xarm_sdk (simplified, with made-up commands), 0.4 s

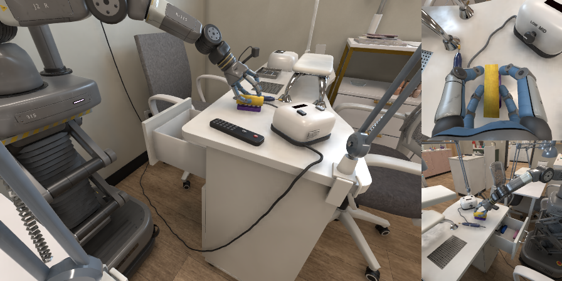R 535 452 250, 65 27 -71, -30 -76 -57, 40, tips 0 -27 124, 26 0 124, 0 27 123, -27 0 124. Camera 712 -189 475, -39 74 -55, 88 48 2
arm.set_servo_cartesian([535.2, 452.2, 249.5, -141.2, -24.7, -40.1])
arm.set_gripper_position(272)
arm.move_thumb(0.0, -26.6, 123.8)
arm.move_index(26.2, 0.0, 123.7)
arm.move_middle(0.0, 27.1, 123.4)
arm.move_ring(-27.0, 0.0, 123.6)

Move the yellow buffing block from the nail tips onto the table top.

arm.set_servo_cartesian([536.5, 452.2, 246.7, -141.1, -24.7, -40.1])
arm.set_gripper_position(120)
arm.move_thumb(0.0, -21.2, 121.3)
arm.move_index(16.4, 0.0, 120.2)
arm.move_middle(0.0, 18.6, 120.3)
arm.move_ring(-17.0, 0.0, 120.3)
